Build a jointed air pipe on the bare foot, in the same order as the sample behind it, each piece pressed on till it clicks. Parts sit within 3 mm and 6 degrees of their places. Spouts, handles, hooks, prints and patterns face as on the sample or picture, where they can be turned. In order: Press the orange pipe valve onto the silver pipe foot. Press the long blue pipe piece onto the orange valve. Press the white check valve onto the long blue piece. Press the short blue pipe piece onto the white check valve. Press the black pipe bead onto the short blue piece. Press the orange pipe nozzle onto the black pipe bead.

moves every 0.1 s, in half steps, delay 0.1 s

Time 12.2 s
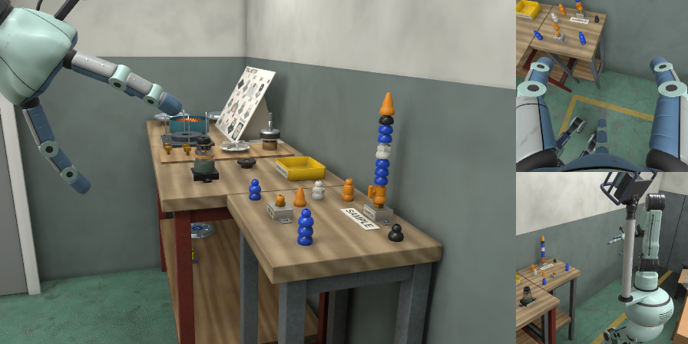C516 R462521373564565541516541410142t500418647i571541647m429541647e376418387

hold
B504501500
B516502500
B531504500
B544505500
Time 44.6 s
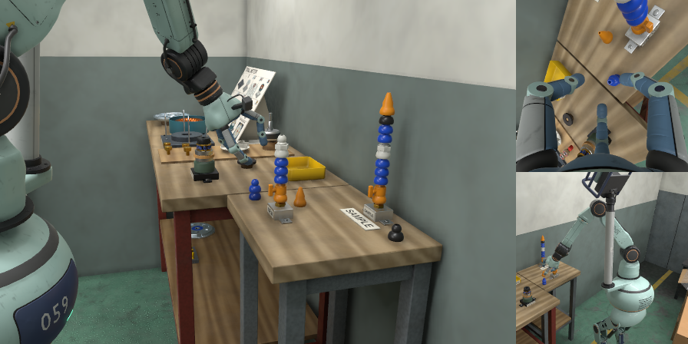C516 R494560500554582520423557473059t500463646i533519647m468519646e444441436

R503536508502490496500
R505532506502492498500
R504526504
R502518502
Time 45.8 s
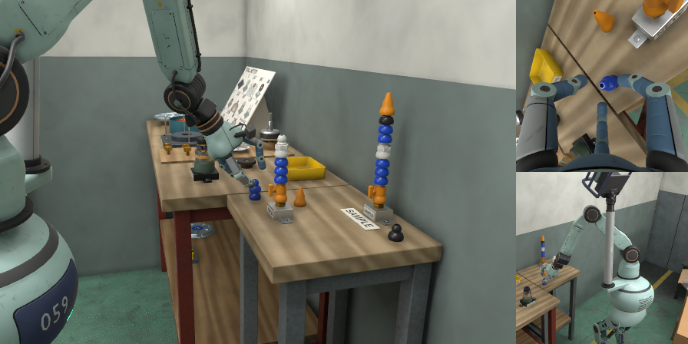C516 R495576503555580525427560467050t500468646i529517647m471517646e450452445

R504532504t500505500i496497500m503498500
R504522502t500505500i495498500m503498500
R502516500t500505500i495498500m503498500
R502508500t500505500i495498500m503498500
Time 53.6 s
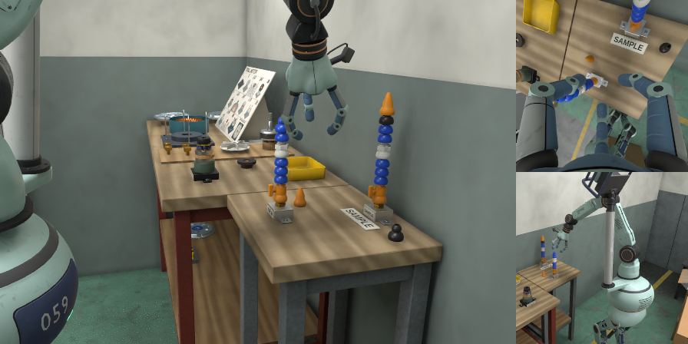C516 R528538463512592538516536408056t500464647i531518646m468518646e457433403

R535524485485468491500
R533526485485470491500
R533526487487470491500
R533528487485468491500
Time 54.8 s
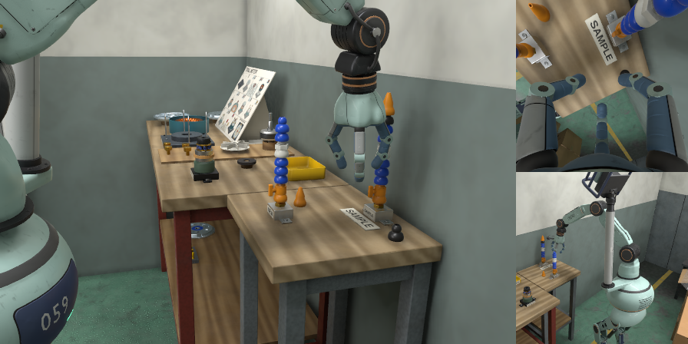C516 R549556454511598514579500438056t500464647i531518646m468518646e475451411

R529532489485468491500
R529532491485468491500
R529532491485468491500
R529532491485468491500
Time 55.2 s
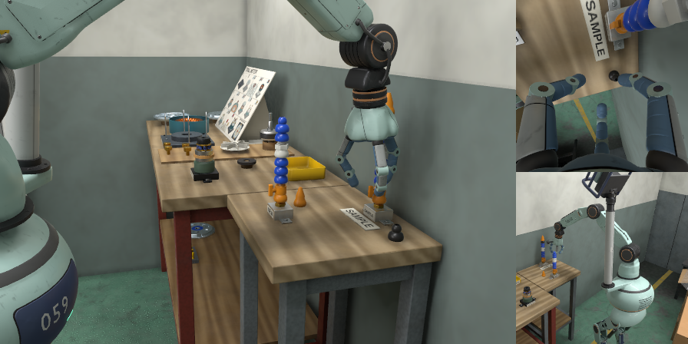C516 R555562452514599507590490457056t500464647i531518646m468518646e479456413

R529530489485468491500
R527530491487470491500
R524528494489474493500
R521530492489480495500
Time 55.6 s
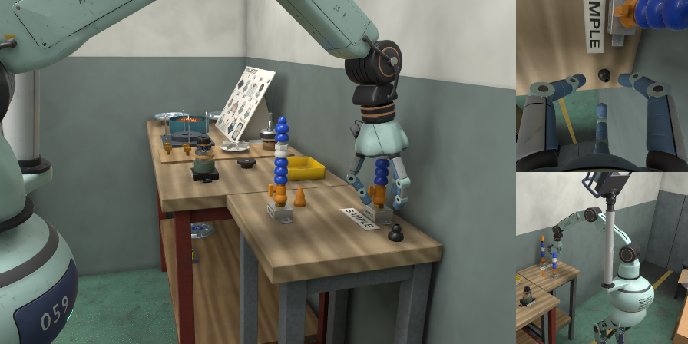C516 R561569450519598501596482480056t500464647i531518646m468518646e482462415

R521530492491486495500
R516522494496492496500
R510516497
R504508500
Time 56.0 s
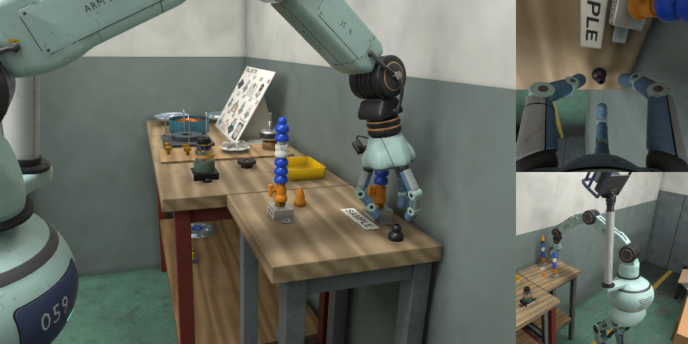C516 R565575448521598498597478490056t500464647i531518646m468518646e486468417

hold
hold
R500500500500498500500
hold
hold
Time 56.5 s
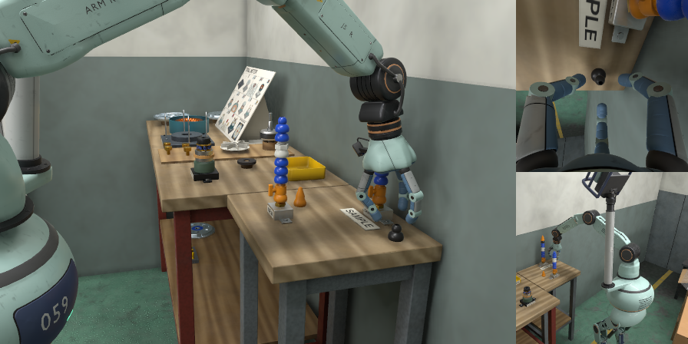C516 R565575448522598498597478491056t500464647i531518646m468518646e486468417

R500506500t500505500i496498500m504498500
R500514500
R502520498t500505500i496498500
R502522498t500505500i496498500m504498500
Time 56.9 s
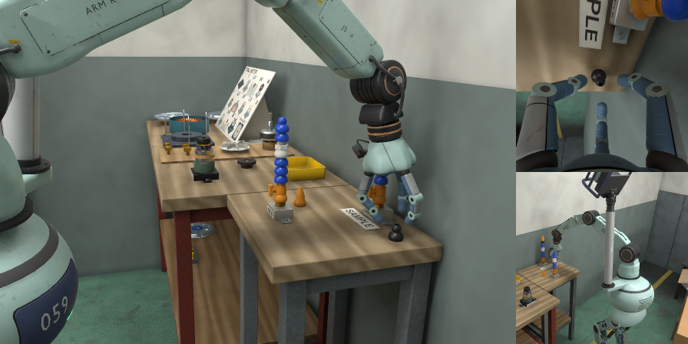C516 R565577448522598498597478491049t500469647i528516646m471517646e487470417

R502520500t500505500i496498500
R502520502t500505500i496498500m504498500
R500516500t500505500i496498500m504498500
R500510500t500505500i496498500
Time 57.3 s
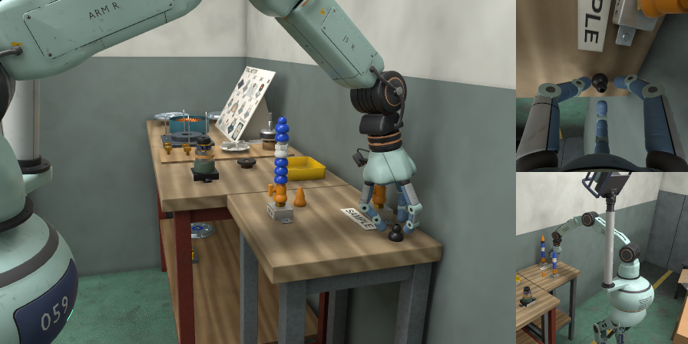C516 R566582448522598498597478491039t500474647i524514646m475515646e488473417

R500504500t500505500i496498500m503498500
Rt500505500i496498500m503498500
Rt500505500i496498500m503498500
Rt500505500i496498500m504498500
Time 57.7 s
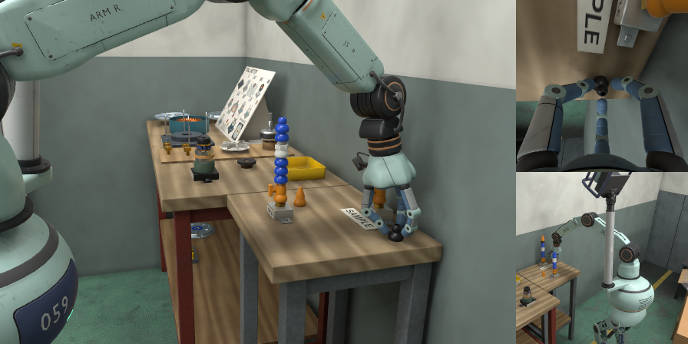C516 R566583448522598498597478491028t500481647i519511646m479512646e488473417

Rt500505500i496497500m504498500
Rt500505500i496497500m504498500
Rt500505500i496497500m504498500
Rt500505500i496498500m504498500
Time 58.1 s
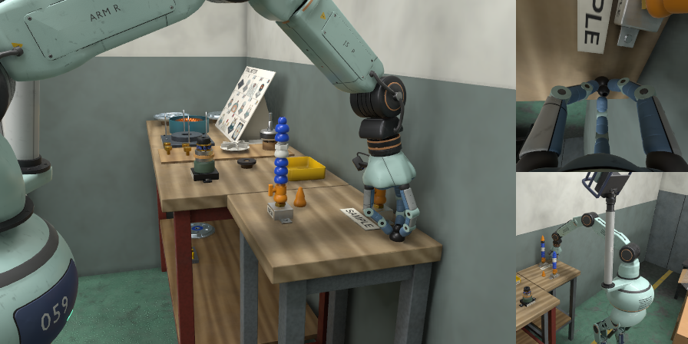C516 R566583448522598498597478491017t500487647i515508647m483510646e488473417

Rt500505500i495498500m504498500
Rt500504498i495497497m504497498
Rt500512493i484490490m515490491
Rt500520487i475485481m525485482
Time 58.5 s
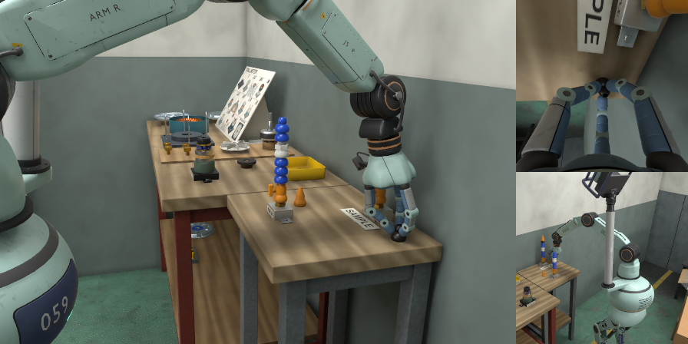C516 R566583448522598498597478491013t500490647i513508647m484510647e488473417

R500500500t500522486i472485479m528484480
R500490500
R496474502t500520487i473486480
R488452505
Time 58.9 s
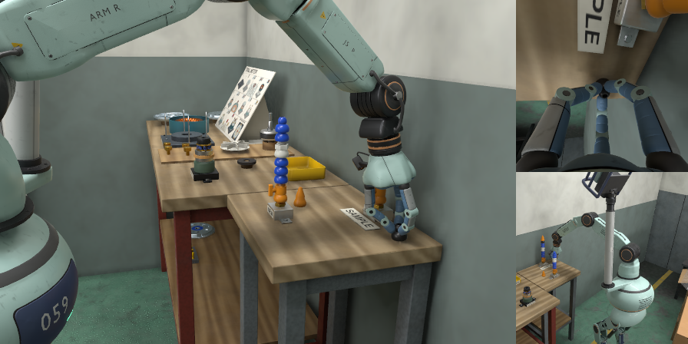C516 R566581448522598498597478491010t500492646i512506646m485509646e487471417

R481434510
R468418519500502502500
R452410527500502504500
R441412532501500506500
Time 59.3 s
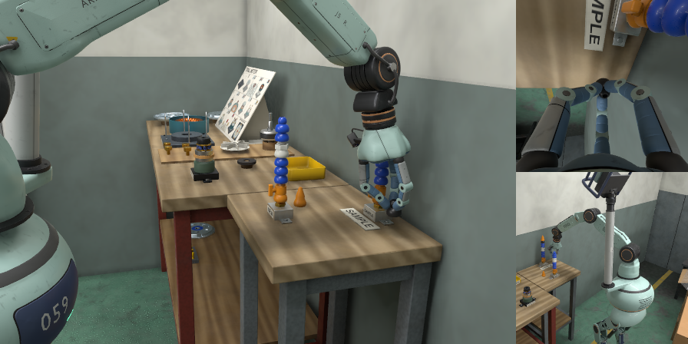C516 R560566451521598498597479490010t500492645i512506646m486509646e480459417

R437418532
R431422537501500506500
R427428539501500506500
R424430542501500506500
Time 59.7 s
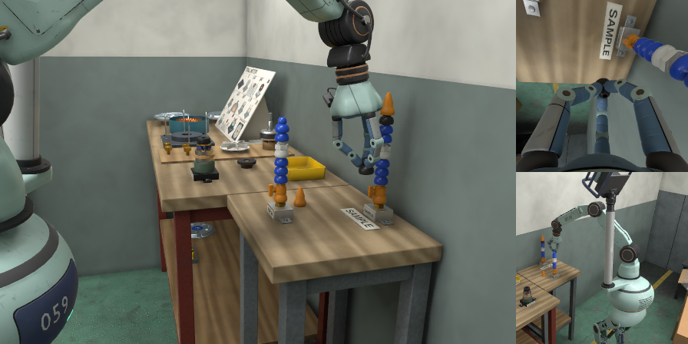C516 R546548459518598499598482490010t500492645i512506646m486509646e468446416

R422434542499500506500
R420438542501500506500
R420444544501500506500
R423452540501500506500i472487480m527485481
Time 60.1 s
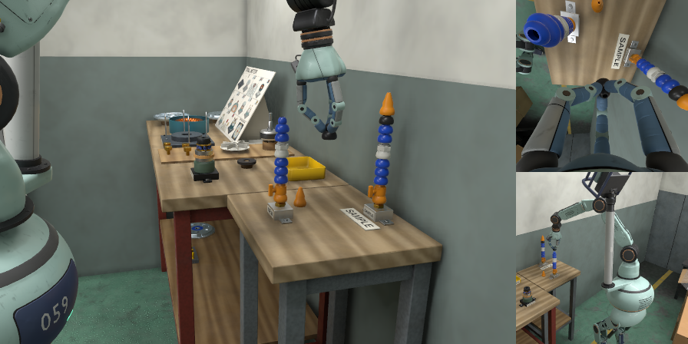C516 R528534468515599499598485491010t500492645i512506646m486509646e457437416

R429460537
R443472532500500504500
R454482527
R471498517
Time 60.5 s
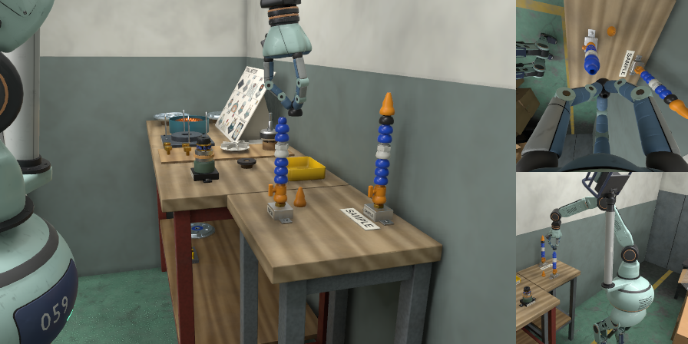C516 R513526475512599499599488491010t500492645i512506646m486509646e450433416

R485506508
R494506503500500502500
hold
hold
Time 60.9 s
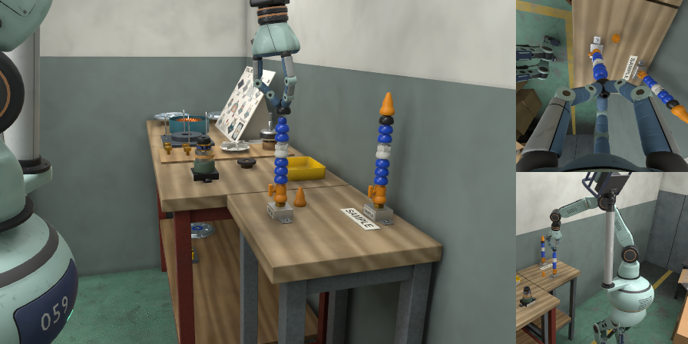C516 R510527477511599499599489491010t500492645i512506646m486509646e450433416

hold
R498502502
R496506504500500498500
R496512502
R498516500i472488480
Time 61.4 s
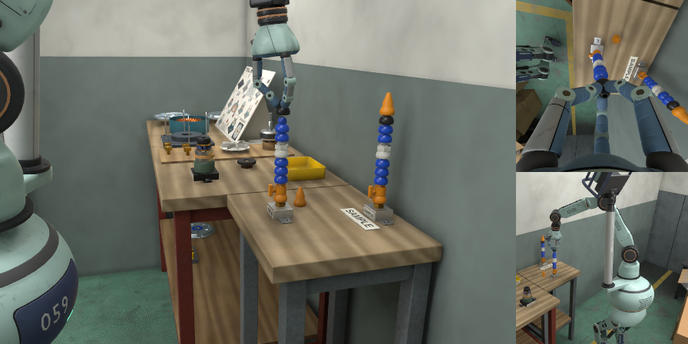C516 R510528477512599499599488491010t500492645i512506646m486509646e450433417

R500518500
R500518500
R500512500
hold
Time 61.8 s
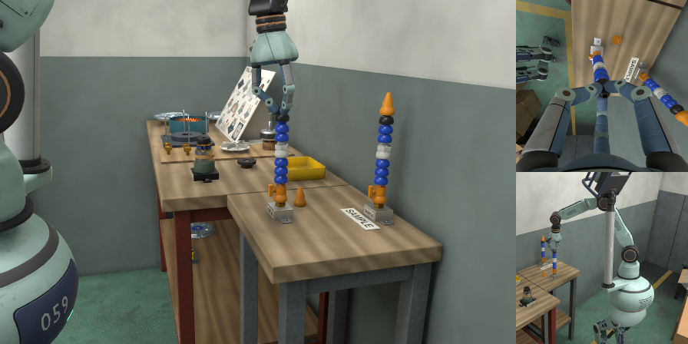C516 R510531477512599499599488491010t500492645i512507646m485509646e450434417

hold
hold
R500510500t500527480i463482468m537480468
R500518500t500529478i461481464m539479464
R500524500t500529478i461481463
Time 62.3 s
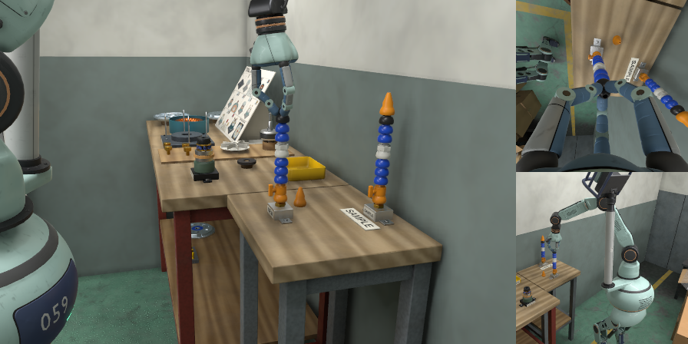C516 R510531477513599500599487490009t500493645i512507646m486509645e450434417

R500530500t500529477i462478463m538477465
Rt500529477
hold
R502528500
hold
Rt500523484i469482475m531481476
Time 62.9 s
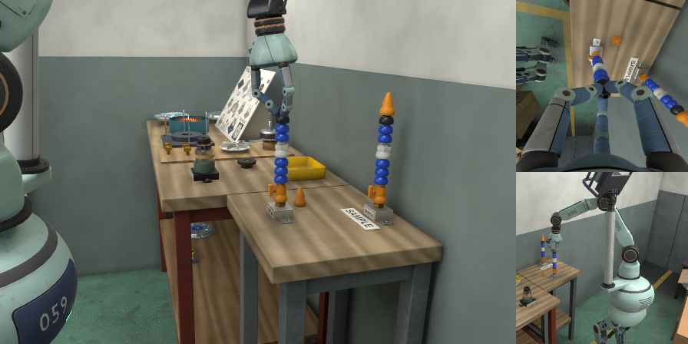C516 R510532477513599500599487490009t500493644i512507645m486509645e450434417

R502518500t500508495i488493493m512493494
R502510500t500499500i501500500m499500500
R502504500t500497500i503502500m498502500
R500498500t500495500i504503500m496502500
R500496500t500478501i515509500m485508500
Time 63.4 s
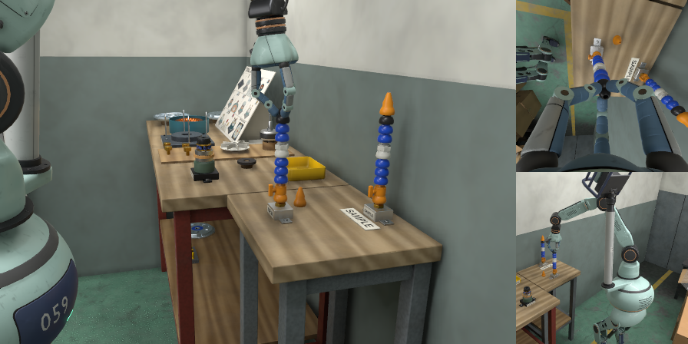C516 R510532477512599499599488491016t500489645i515509646m483511646e451434417

R500496500t500475502i517510501m482510501
R500496500t500482501i512507501m489506501
R500496500m498501500
R502490502i501500500
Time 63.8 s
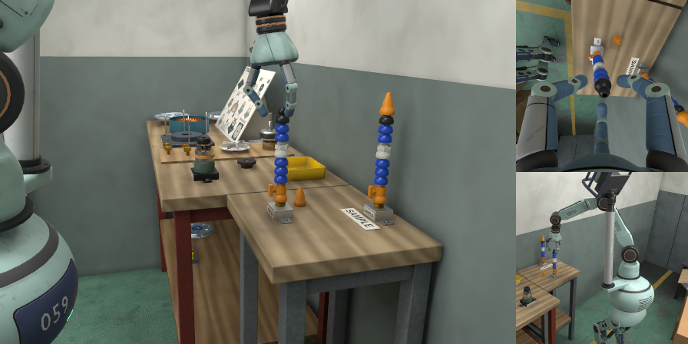C516 R510531477512599499599488491053t500467646i529517646m468519647e450434417

R505484506m502499500
R511482515
R523486528500502500500
R540504542500504500500
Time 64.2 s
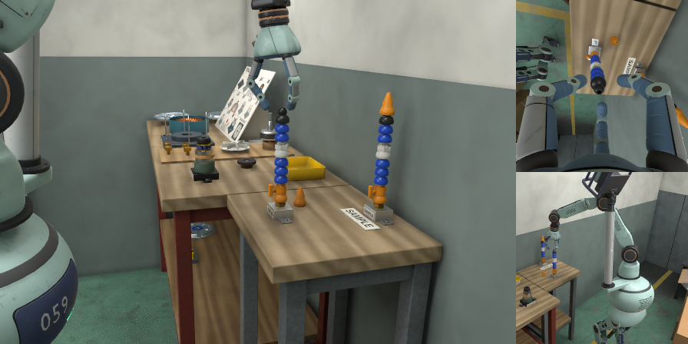C516 R512527481512599499599488490052t500466646i529517646m470517646e452435419

R551524551500506502500
R556548555500508502500
R553564553500510500500
R542580544502510500500
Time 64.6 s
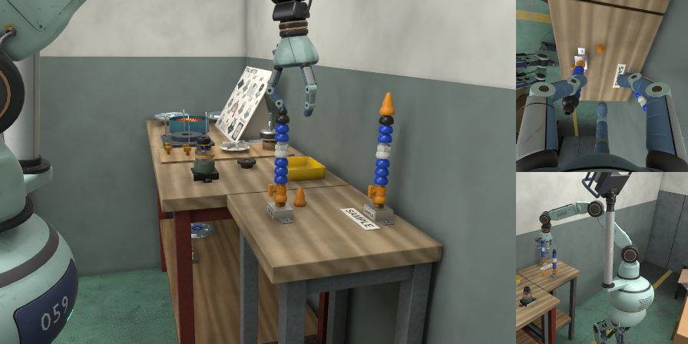C516 R524536492510599498598489484052t500466646i529517646m470517646e462449431

R531592533502508502500
R516598519502508502500
R503600508502508500500
R491590495500508500500
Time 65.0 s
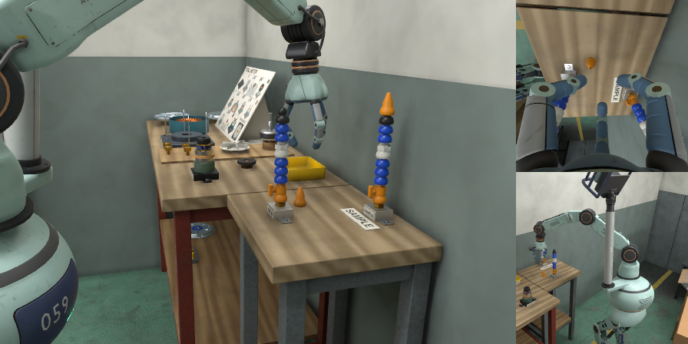C516 R528557497509600498597491478052t500466646i529517646m470517646e468462438

R483580488500508500500
R481562486
R483548486502502500500
R489532489
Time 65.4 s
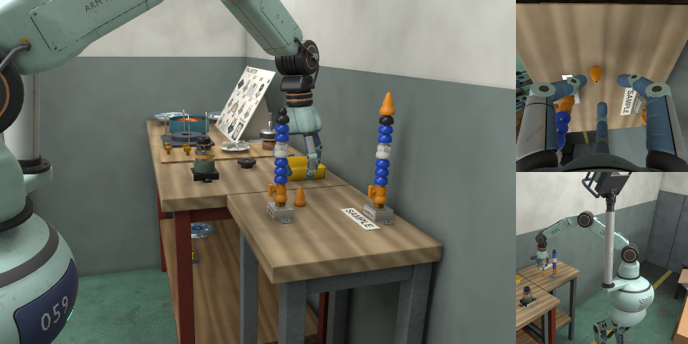C516 R525570495509600498596491474052t500466646i529517646m470517646e469465439

R493518495500502502500
R496508498
R500502500500500500500
R500500500
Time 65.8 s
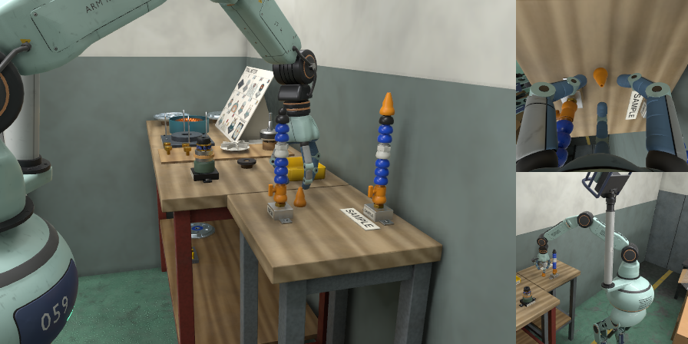C516 R523574494508600498596492473052t500466646i529517646m470517646e470465439

hold
R500502500t500504500i496498500m504497500
R500508500
R500516500t500504500i496498500m504497500
R500524500t500504500i496498500m504498500
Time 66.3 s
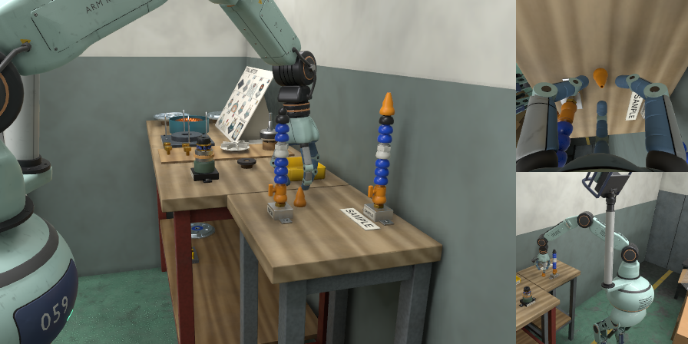C516 R523575494508600498596492473044t500470646i526515646m474515646e470466440

R500528500t500504500i496498500m504498500
R500528500t500504500i496498500m504498500
R500524500t500504500i496498500m504498500
R500518500t500504500i496498500m504498500
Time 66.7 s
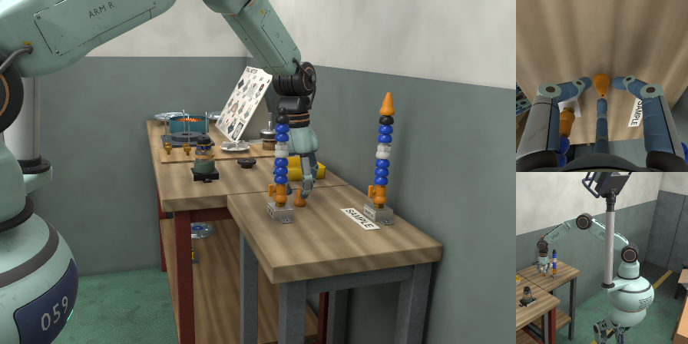C516 R523581494508600498596492473034t500475646i522513646m478512647e471469441

R502512500t500504500i496497500m504498500
Rt500504500i496497500m504498500
R500502498t500504500i496497500m504497500
Rt500504500i496498500m504497500
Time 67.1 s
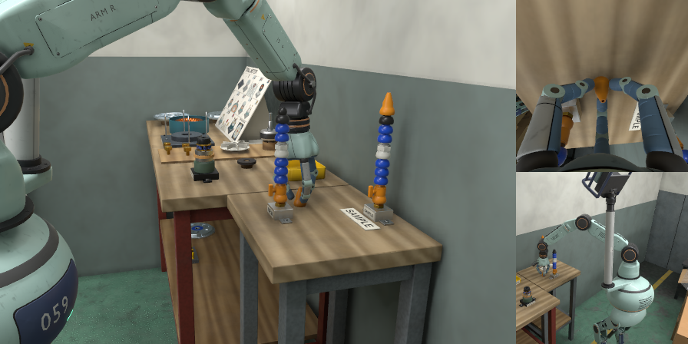C516 R524583493508600498596492473024t500480646i517510647m483510647e472470441

Rt500504500i496498500m504497500
Rt500504501i496498500m502499500
Rt500502499i495497498m505497498
Rt500506496i490494494m510494494
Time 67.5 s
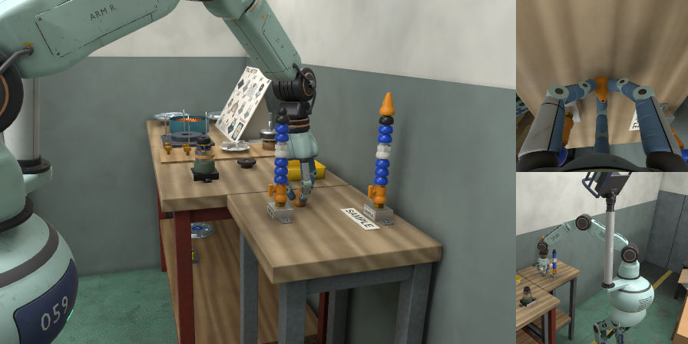C516 R524583493508600498596492473019t500482647i515509647m484509647e472470441

Rt500509494i486492491m515492491
R500498500i488493492m514493492
R500488502i488493493m513494493
R502476502t500509496
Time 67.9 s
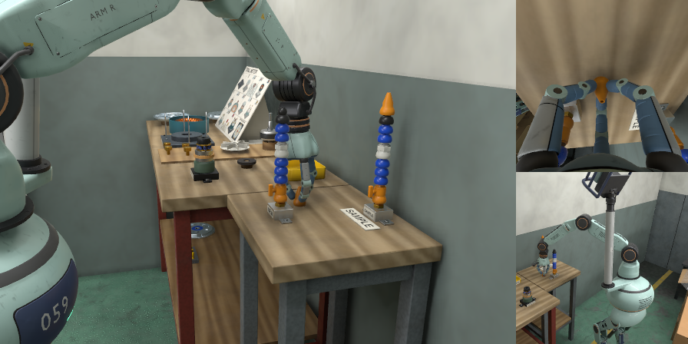C516 R523582493508600498596492473017t500483645i514508646m485507646e472470441

R507452505
R513430509
R519410514
R522398516
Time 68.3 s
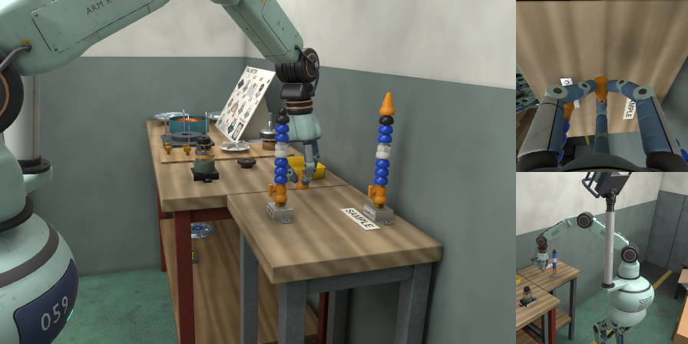C516 R526568495508600498596492473017t500483645i514508646m485507646e470465439

R519394510
R512392503
R501390492
R488394479
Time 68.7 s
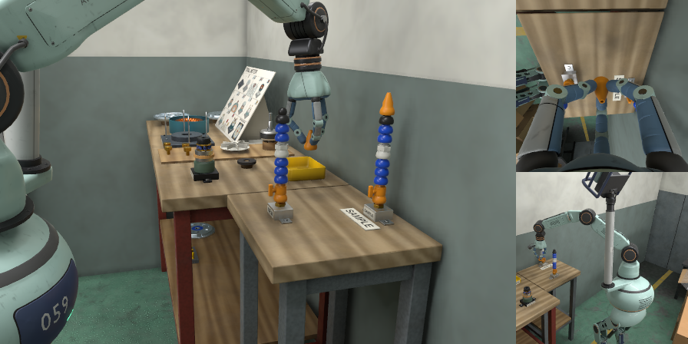C516 R529547496508600498596492473017t500483645i514508646m485508646e468460437

R470402463
R457414450
R450432445
R448450445
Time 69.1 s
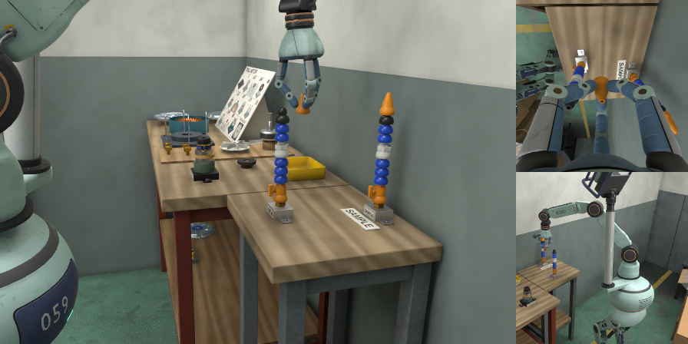C516 R520525486508600498596492473017t500483645i514508646m485508646e458442425

R453468452i489493494
R460484460
R473498474
R487504485
